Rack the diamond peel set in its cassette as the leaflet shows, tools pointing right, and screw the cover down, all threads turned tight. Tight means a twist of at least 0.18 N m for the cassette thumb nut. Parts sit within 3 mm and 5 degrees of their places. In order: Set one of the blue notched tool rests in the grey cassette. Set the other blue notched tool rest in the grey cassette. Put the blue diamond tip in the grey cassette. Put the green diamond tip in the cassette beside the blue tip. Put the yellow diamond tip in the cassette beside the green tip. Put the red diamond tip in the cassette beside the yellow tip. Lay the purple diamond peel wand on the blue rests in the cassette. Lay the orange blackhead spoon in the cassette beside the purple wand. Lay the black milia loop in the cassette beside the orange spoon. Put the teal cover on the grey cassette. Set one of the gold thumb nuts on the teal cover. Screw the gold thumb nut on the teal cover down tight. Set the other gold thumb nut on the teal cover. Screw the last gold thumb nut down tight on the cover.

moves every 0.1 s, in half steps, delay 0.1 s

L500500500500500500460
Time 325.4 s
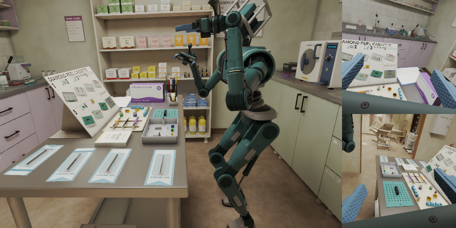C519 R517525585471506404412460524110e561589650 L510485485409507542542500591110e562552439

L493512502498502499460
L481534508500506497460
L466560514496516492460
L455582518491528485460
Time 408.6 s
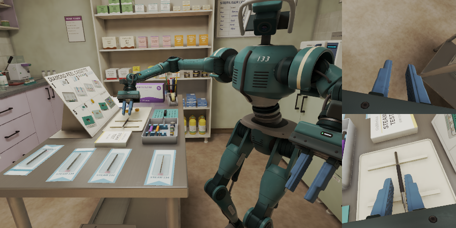C519 R440579485496563422400499505020e502530571 L556567323445577468452502588024e648561363

R500528462500498497500
R498528458
R499526460
R498520470
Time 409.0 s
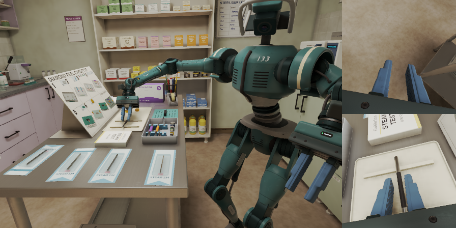C519 R440585477498563422400501504020e498532565 L556567323445577468452502588024e648561363

R500512484
hold
hold
hold
R499498502500500500480
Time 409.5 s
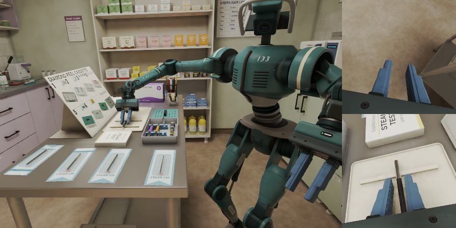C519 R440587475497563422400501504020e497533563 L556567323445577468452502588024e648561363

hold
hold
hold
hold
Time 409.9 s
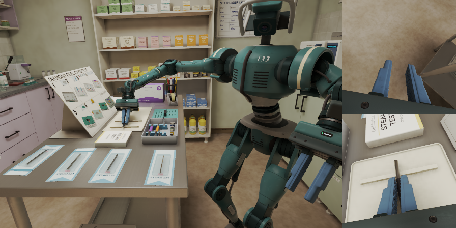C519 R440587475497563422400501504007e497533563 L556567323445577468452502588024e648561363

hold
R500480500
R505462497
R532454480
R561462462500500500500e511472519 Le501500498
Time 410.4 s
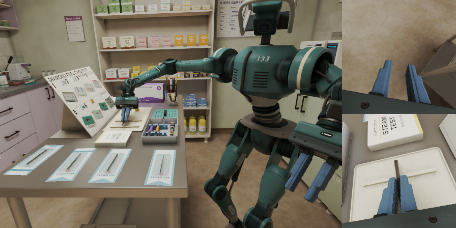C519 R441581474497563422400501504007e498530565 L556567323445577468452502588024e648561363

R577470452
R583480449
R587488447
R587490447
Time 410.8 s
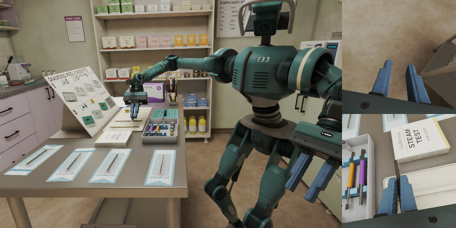C519 R457576464497563422400500504007e500525568 L556567323445577468452502588024e648561363

R587492447e496474489
R587498447e490468477
R584506450
R580514452498500499500e485480467
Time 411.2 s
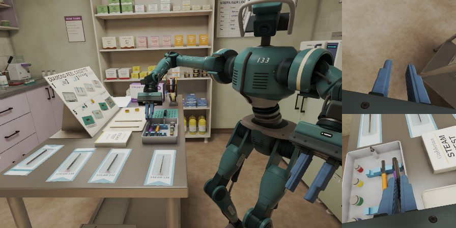C519 R476575452497563422400500504007e498519563 L556567323445577468452502588024e648561363

R560524464e486504473
R536530478e488518480
R516520490
hold
